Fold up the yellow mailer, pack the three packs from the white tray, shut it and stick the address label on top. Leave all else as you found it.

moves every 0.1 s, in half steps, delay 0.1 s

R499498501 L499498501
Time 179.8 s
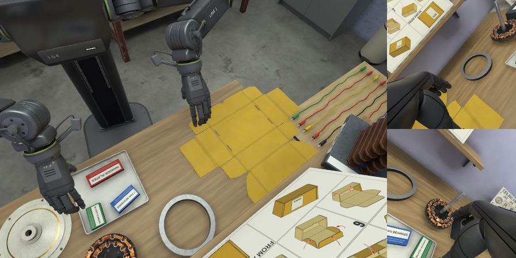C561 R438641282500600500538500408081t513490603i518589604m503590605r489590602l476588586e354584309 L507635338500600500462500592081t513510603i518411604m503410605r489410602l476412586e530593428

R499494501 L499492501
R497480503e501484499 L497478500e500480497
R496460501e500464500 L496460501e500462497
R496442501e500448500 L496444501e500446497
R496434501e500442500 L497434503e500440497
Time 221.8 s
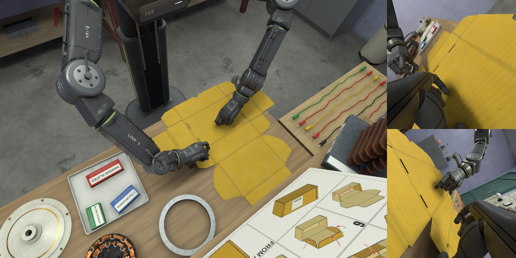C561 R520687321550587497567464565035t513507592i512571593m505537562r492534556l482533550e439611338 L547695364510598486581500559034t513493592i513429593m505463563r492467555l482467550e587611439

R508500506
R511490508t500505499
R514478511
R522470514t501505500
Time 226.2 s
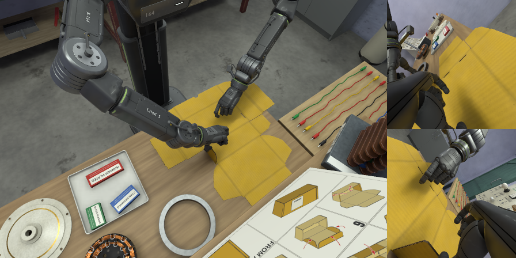C561 R533673331535593488579478558034t512507593i512571593m505537562r492534556l482533550e445593337 L542684370507598483569507572036t514493595i513426596m505463562r492467555l482467550e591606447

R493512610497510548500 L471480586467416521500t501483498i502518497m501500497r500500497l501500498e462642669
R500544600497508535500 L470480587466412522500t501483497i502518496m500500497e442626656
R507570588 L464480588466410522500t500507498i499493498m500500502r500500502l500500501e429610639
R512582568500502510500 L460482587466412522500t499512499r500500502e419598619
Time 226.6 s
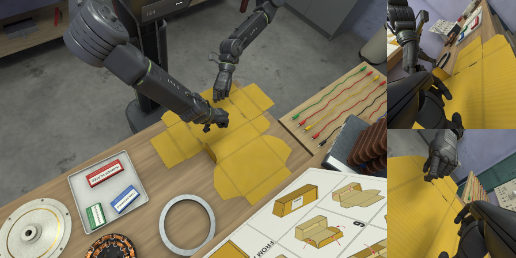C561 R533675348512598486584498554034t512507593i512571593m505537562r492534556l482533550e458577341 L536681384505595470530527592011t514478593i515444593m505463559r492467553l483467548e588629473

R510582547 L458488586466416522500t499514500
R507576528 L462512579474432518500r500500501
R502568514 L466544567482454511500
R500552507 L473554550491474506500i500499500
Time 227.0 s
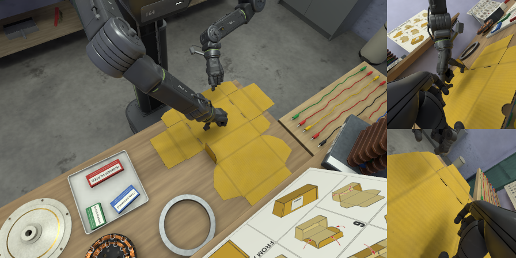C561 R534688355509599486585500553034t512507593i512571593m505537562r491534556l482533550e465586343 L531680397510590458486543589033t513492592i513430593m505463562r492466555l482467550e575643491

R498532503 L481542528
L489522514
hold
hold
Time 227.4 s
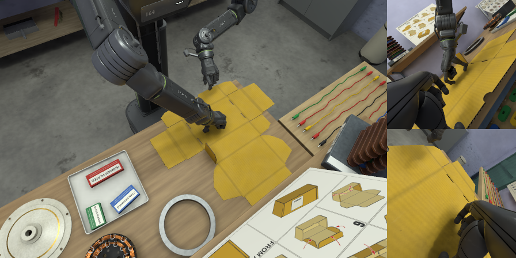C561 R534694356509599486584500553034t512507593i512571593m505537562r491534556l482533550e466592343 L528687401511589457479545587034t513492592i513429593m505463562r492466555l482467550e569648497

hold
hold
hold
L500500500
R499498502
hold
L500500500
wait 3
R499502502
R499508502
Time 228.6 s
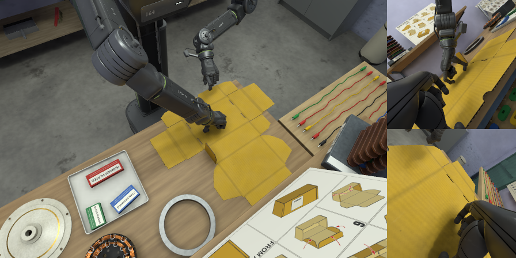C561 R534694356509599486585500553034t512507593i512571593m505537562r492534556l482533550e466592343 L528687401511589457479545587034t513492592i513429593m505463562r492466555l482467550e568648497

R497512500
R496516502
R496518502
R496520502t501500500
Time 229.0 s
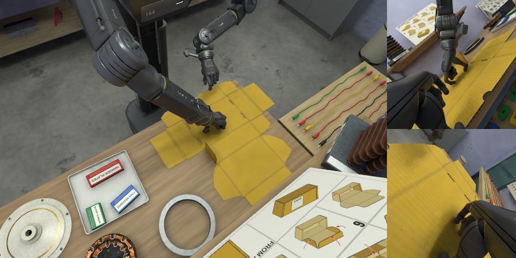C561 R535695356509599486585500553034t512507592i512571593m505537562r491534556l482533550e466594343 L528687401511589457479545587034t513492592i513429593m505463562r492466555l482467550e568648497

R497522500
hold
Rt502500501
R498520503i501499502
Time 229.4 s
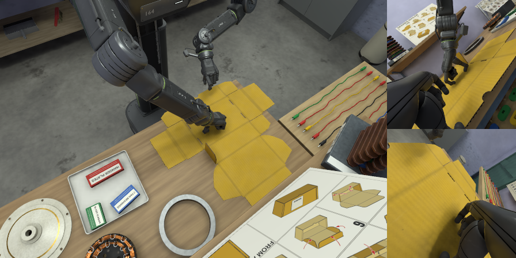C561 R534695356509599486585500553034t512508591i512572592m505537562r491534556l482533550e466594343 L528687401512589457479545587034t513492592i513429593m505463562r492466555l482467550e568648496

hold
Rt503500502i501499503
hold
R498524503 L500500500e480510517
Ri501499503 Le458518536
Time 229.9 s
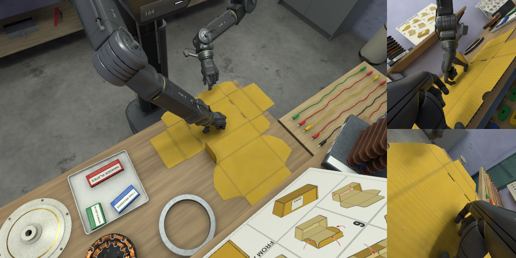C561 R535695356509599486585500553034t512507592i512571592m505537562r492534556l482533550e466594343 L528687401512589457479545587034t513492592i513429593m505463562r492466555l482467550e568648496

Le439524549
R496524502 Le426526552
Ri501499504 Le419526552
Rt504501503 L503508500e419522545
